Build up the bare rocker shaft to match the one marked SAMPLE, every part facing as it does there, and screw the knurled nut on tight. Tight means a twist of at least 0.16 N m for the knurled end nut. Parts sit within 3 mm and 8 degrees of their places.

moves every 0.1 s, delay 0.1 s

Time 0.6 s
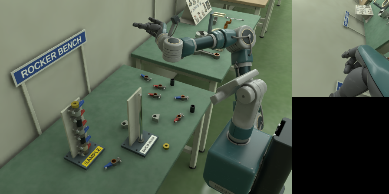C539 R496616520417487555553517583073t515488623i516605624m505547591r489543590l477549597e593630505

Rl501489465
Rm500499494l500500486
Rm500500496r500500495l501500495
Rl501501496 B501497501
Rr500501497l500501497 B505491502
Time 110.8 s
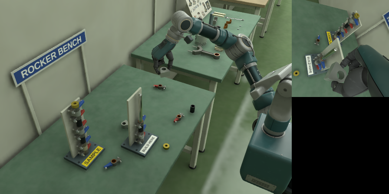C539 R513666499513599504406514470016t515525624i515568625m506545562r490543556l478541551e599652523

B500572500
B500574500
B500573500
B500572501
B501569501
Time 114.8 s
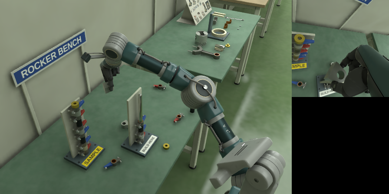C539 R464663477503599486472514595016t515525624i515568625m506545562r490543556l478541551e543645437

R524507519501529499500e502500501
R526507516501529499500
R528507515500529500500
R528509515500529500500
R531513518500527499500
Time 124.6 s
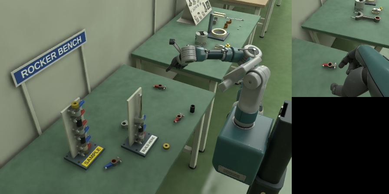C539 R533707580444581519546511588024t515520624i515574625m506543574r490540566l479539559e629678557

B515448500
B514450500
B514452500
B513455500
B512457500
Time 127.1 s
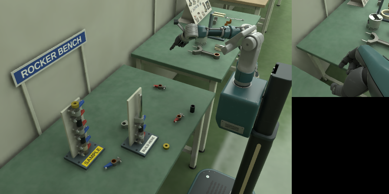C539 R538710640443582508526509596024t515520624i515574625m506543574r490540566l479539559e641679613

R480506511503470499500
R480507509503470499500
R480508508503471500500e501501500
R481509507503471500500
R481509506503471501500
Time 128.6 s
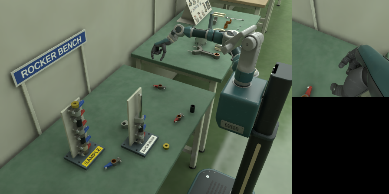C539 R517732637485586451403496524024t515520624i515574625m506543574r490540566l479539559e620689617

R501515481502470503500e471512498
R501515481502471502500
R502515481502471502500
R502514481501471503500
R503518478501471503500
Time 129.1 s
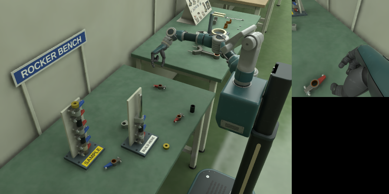C539 R518740628507587452405492471024t515520624i515574625m506543574r490540566l479539559e604695615

R503522476501474503500
R505524475500483502500
R506525478500492500500
R506522484
R504517490
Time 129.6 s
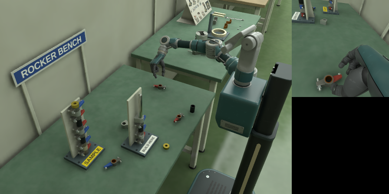C539 R521753617518588455416490446024t515520624i515574625m506543574r490540566l479539559e600701614

R502509494
hold
hold
hold
R500506496
R500514493
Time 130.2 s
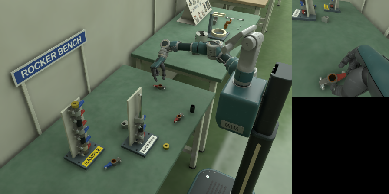C539 R521756616518588455416490446024t515520624i515574625m506543574r490540566l479539559e601703614

R500520491
R501520491
R501517493
R502513496
R501506498
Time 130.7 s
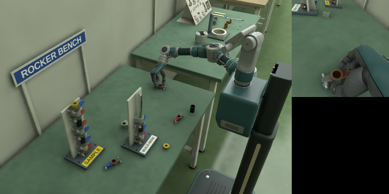C539 R522766613518588455416490446024t515520624i515574625m506543574r490540566l479539559e601707614

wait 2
Rt500502500i500497500
Rt500507500i500492500
Rt500511500i500488500
Rt500510501i500490500
Rt500500501i500498499
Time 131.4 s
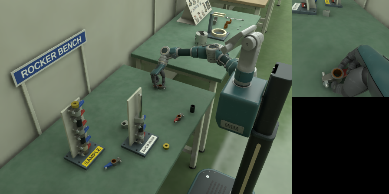C539 R521766613518588455416490446014t515526624i515567626m506543574r490540566l479539559e601707614

Rt501504498i502493497m500500499r500500499l500500499
Rt501511496i502486496m500500497r500500497l501500497
Rt502516495i503483495
Ri502485496m500500497r500500497l501501497
Rt501517495i502483495m500500497r500500497l501501497
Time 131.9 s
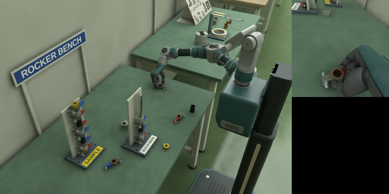C539 R522766613518588455416490446013t515526624i516565625m506544571r490540563l479539557e601707614

Rm500500497
Rm500500497r500500497l500500498
Rt501516496m500500497l500500498
R500498499m500500497r500501497l500500498
R500490500
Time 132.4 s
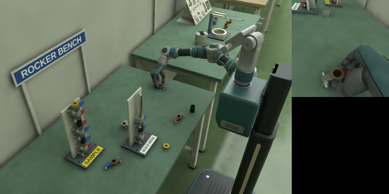C539 R522766613518588455416490446013t515526624i515565625m506544566r490540558l479540553e601707614

R500479500m500500497l500501499
R499466501t502517495i503484495m500501498r499501499
R499458501e502481502
R499457501e500481502
R500461500m500501499r500501499l500501499e500484501
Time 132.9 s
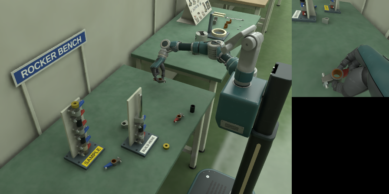C539 R521750614518588456416490447014t514526624i516565625m507545563r490542557l479541552e603700615

R500470499
R501478498
R501488498
hold
hold
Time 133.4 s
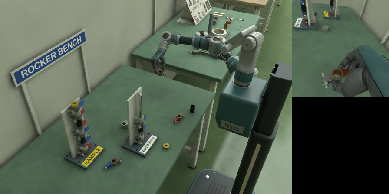C539 R521740614518588455416490447014t514526624i516565625m507546562r490542556l478542551e603696615

hold
B497502500
B488506500
B474512500
R502497497501500501500 B461517500
B451522500
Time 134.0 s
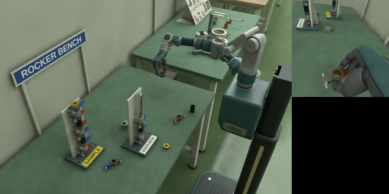C539 R526741606518588455416490446014t514526624i516565625m507546562r490542556l478542551e610696607

Rt503517495i502484495r500501500 B445525500
B443525501
B446524501
B453521501
B463517500
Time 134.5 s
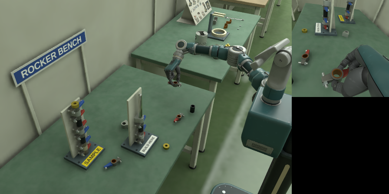C539 R545740580517588456416489446014t515526624i515565625m507546562r490543556l478542551e627697582

B475511500
B488505500
hold
hold
hold
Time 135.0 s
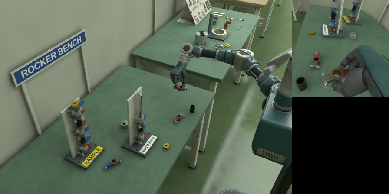C539 R548741575517588456416489446014t515526624i515565625m507546562r490543556l478542551e631697576

hold
hold
hold
hold
R501493491500501500500
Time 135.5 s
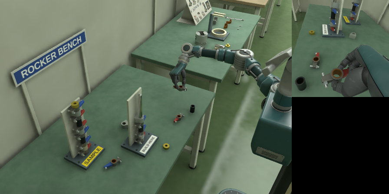C539 R549741575517588456416489446014t515526624i515565625m507546562r490543556l478542551e632697576

R501487483500502499500
R501479474500506499500
R501474467499511500500
R502469460500518500500
R502466455500524500500
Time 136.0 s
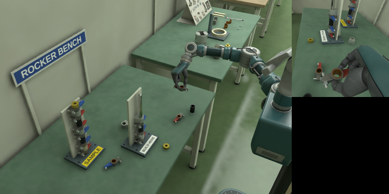C539 R548730561511588453409490460014t515526624i515565625m507546562r490543556l478542551e644693578

R500463452500527500500e536481500
R498463452499528500500
R496465454499528500500
R495468456499527500500
R493468458500526499500
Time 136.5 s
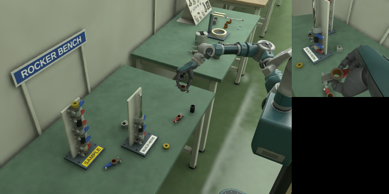C539 R546712537487588454401489508014t515526624i515565625m507546562r490543556l478542551e655682577

R490469458500525499500
R486468458500526500500
R481467458499528500500e461456485
R475466458499529500500e450449476
R470468460500529499500e442448466
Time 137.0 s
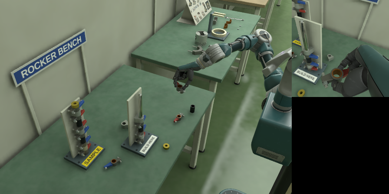C539 R536695517467588465416490553014t515526624i515565625m507546562r490543556l478542551e638661570

R464470463500530499500e439451457
R458472468500530500500e439457448
R454474472500529501500e441466442
R452477474500527500500e445476438
R453480476500523500500e451486440
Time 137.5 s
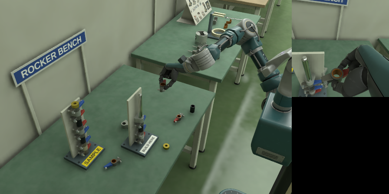C539 R513681502454588486454490588014t515526624i515565625m507546562r490543556l478542551e607640543

R456485479500515500500e459496449
R462492483500508501500
R471501487
R481508491
R491513496
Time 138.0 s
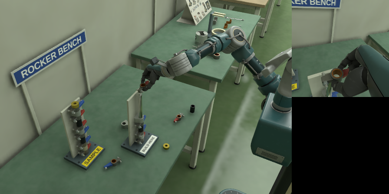C539 R494679494453588493467490594014t515526624i515565625m507546562r490543556l478542551e591641524

R497512498
R500506499
hold
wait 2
R501500499
R500501500500501501500
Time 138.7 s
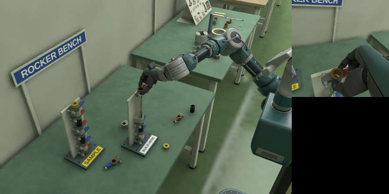C539 R493682494452588493467490594014t515526624i515565625m507546562r490543556l478542551e590643525

R499502501499502503500
R499503502499502503500
R500503501499501502500
R500503500
R501503499
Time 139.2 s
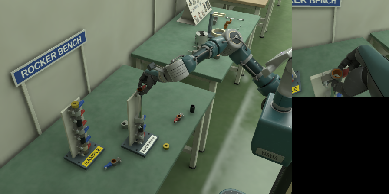C539 R492684495449586493470490595014t515526624i515565625m507546562r490543556l478542551e590644526

R501505499
R501508499
R500512499e498502500
R500517499
R500524498
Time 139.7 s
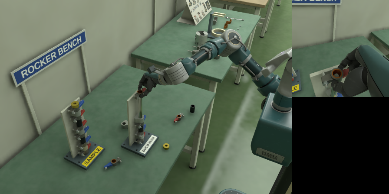C539 R492688495449586493470490595014t515526624i515565625m507546562r490543556l478542551e589645526

R500534499
R501540499
R501544499e490516502
R501542499500499500500e491515502
R501535499500496500500e494514505
